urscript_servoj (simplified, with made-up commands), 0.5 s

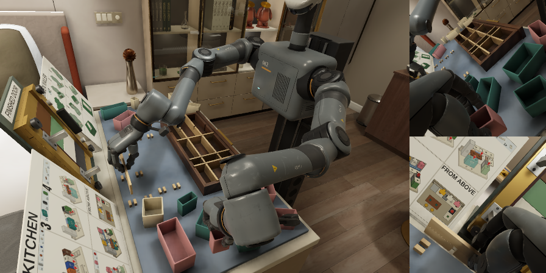R joints 90 11 -87 48 62 -57 66, 754 91 105, 4 0 -100, 100 4 4, 0, tips 17 38 123, 24 55 124, 6 54 124, -14 43 56. L joints 60 55 -22 45 95 -112 -95, 603 432 132, 0 -1 -100, 14 99 -1, 26, tips 17 -24 124, 25 -67 125, 6 -67 124, -13 -42 60. Torso joints 661. Base. Camera 826 705 632, -41 -72 -56, -89 45 7
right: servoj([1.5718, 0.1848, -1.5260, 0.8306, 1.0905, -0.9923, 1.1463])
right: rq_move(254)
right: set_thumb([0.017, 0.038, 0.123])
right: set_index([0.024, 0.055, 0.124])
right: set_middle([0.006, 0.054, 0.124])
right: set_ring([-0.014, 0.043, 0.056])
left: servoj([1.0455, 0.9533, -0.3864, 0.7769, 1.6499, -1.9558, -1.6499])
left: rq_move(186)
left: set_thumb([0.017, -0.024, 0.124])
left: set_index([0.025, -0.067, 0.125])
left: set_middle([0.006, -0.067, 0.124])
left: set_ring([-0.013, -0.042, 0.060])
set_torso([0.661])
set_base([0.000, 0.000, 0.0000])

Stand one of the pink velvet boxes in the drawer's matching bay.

right: servoj([1.5462, 0.4121, -1.4915, 1.1751, 1.0529, -0.9859, 1.1287])
right: rq_move(255)
right: set_thumb([0.020, 0.058, 0.114])
right: set_index([0.023, 0.044, 0.120])
right: set_middle([0.006, 0.045, 0.119])
right: set_ring([-0.013, 0.043, 0.056])
left: servoj([1.0423, 0.9544, -0.3853, 0.7834, 1.6515, -1.9553, -1.6462])
left: rq_move(229)
left: set_thumb([0.017, -0.035, 0.121])
left: set_index([0.025, -0.061, 0.124])
left: set_middle([0.006, -0.063, 0.123])
left: set_ring([-0.013, -0.042, 0.058])
set_base([0.000, 0.000, -0.0003])
